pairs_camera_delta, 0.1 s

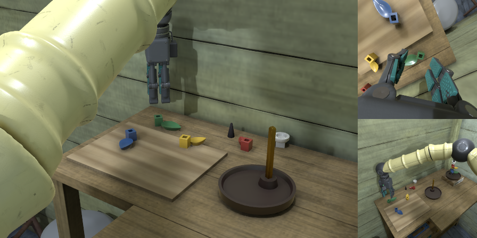R -52 -68 1155, 2 91 42, -13 -42 90, 52. Camera 1331, -2 -90 -43

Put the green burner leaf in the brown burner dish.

position x=-1 y=+17 z=+15 rotation rx=+0.5 ry=-2.4 rz=-1.3
